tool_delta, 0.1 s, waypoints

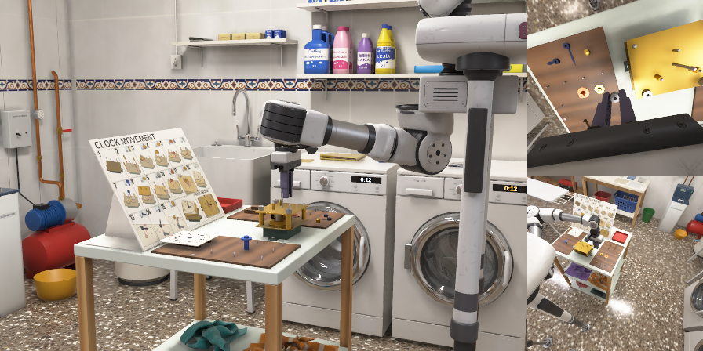R 64 316 1667, 0 100 -1, -42 0 -91, 15. Base. Camera 403, 0 16 99, 100 0 0

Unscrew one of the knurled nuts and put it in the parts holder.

R465477532500499549485 B500500500
